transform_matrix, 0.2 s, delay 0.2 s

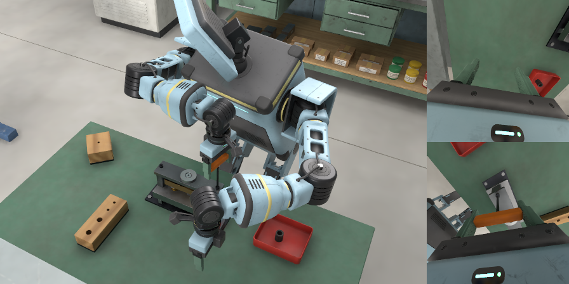R 383 120 243, 0 -1 -100, 100 -8 0, 83. L 615 256 185, 0 0 -100, -99 -17 0, 78. Base. Camera 1128 655 1212, -58 -43 -69, -60 80 0
right matrix: 0.076 0.997 0.004 0.383 0.997 -0.076 -0.012 0.120 -0.012 0.005 -1.000 0.243; gripper: 0.083
left matrix: 0.167 -0.986 -0.003 0.615 -0.986 -0.167 -0.002 0.256 0.002 0.003 -1.000 0.185; gripper: 0.078
base: 0.000 0.000 0.000

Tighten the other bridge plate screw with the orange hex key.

right matrix: -0.718 0.696 0.001 0.385 0.696 0.718 -0.006 0.120 -0.005 -0.004 -1.000 0.243; gripper: 0.073
left matrix: 0.167 -0.986 -0.002 0.615 -0.986 -0.167 -0.002 0.256 0.002 0.002 -1.000 0.185
